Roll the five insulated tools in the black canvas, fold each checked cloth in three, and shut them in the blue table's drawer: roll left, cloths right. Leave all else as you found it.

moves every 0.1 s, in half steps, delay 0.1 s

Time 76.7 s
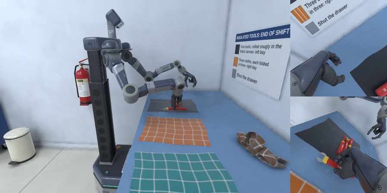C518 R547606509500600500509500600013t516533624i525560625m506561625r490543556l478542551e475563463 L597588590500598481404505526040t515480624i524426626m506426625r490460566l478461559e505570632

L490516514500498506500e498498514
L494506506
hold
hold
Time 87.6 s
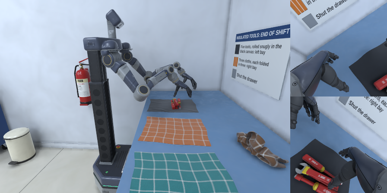C518 R569594545501599510600500496096t515488623i521605624m504606625r488607621l472604602e490569486 L595592593495598480403500525096t515511623i521398625m504394625r488399623l472404607e504570635

R500500498t500501500m500499500r500499500 L498500498i501497499r500499499l500497498
L498502496l500498499
R504502494t500504501i500499500r500497500l500499501 L496504492t500498501i500499500m500502500r500502500l499500500
R506504492t500502501i500498501m500498500r500498500 L496504488l500499500
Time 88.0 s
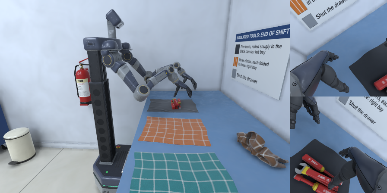C518 R569595544501599510600500496096t515488623i521605624m504605625r488606621l472604602e490569486 L595592593495598480403500525096t515512623i521398625m504394625r488394621l472398604e503570635

R508506490502500500500t500503501i500497501m500499500r500496500l500497502 L496506484t500495501i500502500m500505500r500504500l500502501
R510508488t500508502i499495501m500498500 L496510480t500491502m500501500
R512510486502498500500t500503500m500497500r500497500l500499500 L494510480500498500500t500496501i500503500m500503500r500504500l500502501
R512508488504498500500t499502500i500496500m500495500r500496500l500497501 L494510480t500495501i500503501r500504500l500501501
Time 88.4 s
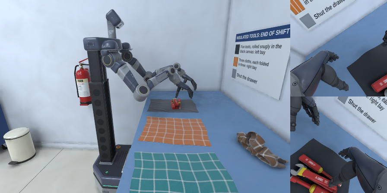C518 R572596542500599511600500496094t516494625i521601626m504604625r488602621l472601604e490569486 L595594590495598480403500525093t515506624i521399625m504398625r488398621l472401605e503571634

R512508486t499502499i500496499m500495500r500495500l500496502 L494510478t500488502i500507502m500504501r500505500l500502501
R512510486t500503500m500495500r500495500 L494512478t500498499i500504500m500505500r500504500l500502501
R512510488502500500500t500504500i500496500m500495500r500494500l499498501 L496512480t500501499i500501499r499505500l500503501
R512508488t500504500i500497500m500495500r500496500l500498501 L496510480502498500500t500503498i500499498m500504499l500503501
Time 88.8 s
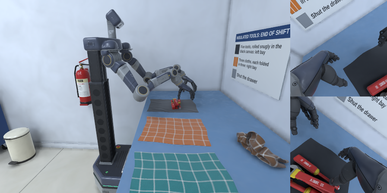C518 R575598540500599513600500497084t515498624i521595625m504598625r488596621l473596607e489569485 L594597585495598480403500524078t515497626i521406627m504402626r488404621l472403606e503572632

R514508486502498498500t500504500i500494500m500495500r500495500l500496502 L496510480t500498499i500502499m500505500r500506500l500502501
R512508486t500504500m500495500e502494492 L494510480t500496500i500505500m500505500l500503501
R512508486502500500500t500504500i500495500m500495500r500495500l500496501 L494510478t500495500i500506500m500505500r500505500l500506502
R512508488502500500500t500504500m500495500l500497501 L494510478t500495500i500506500m500505500
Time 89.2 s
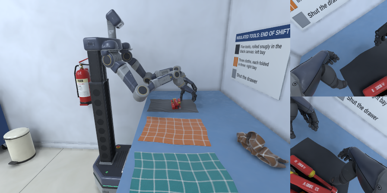C518 R578601537500599514600500498073t515503625i521589625m504591625r488590621l472592608e489569484 L593600581495598481403500523075t515498624i521408625m504408625r488410621l472407608e503573630

R512510488t500504500i500495500m499495500r500495500l500495501 L496512480t500495500i500505500m499505500r500505500l500505501
R512510488502500500500t500504500m499495500l500496500 L496512480500498500500t500495500i500505500m499505500
R512508488504498500500t500504500i500495500m500495500r500495500l500496500 L494510480t500495500i500506500m500505500r500505500l500505500
R512508488t500504500m500495500l500497500 L494510480t500496500i500505500m500505500r500504500
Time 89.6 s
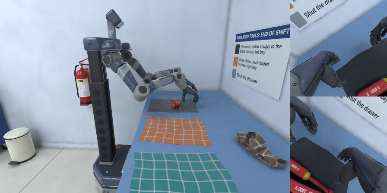C518 R581603534500599516600500498062t515507625i521584625m504585625r488585621l472586610e490568484 L593602576495598481403500522062t515492624i521415625m504414625r488415621l472414609e503573628

R512508486502500498500t500504500i500495500m500495500r500495500l500495500 L494510480t500496500i500505500m500505500r500505500l500504500
R512508488502500498500t500504500m500496500r500496500 L496510480t500496500i500504500m500505500r500504500l500503500
R512508488t500504500i500495500m500495500r500495500l500496500 L496510482t500496500i500505500m500505500r500505500l500504500
R510506490502500500500t500504500 L496508484t500496500m500504500
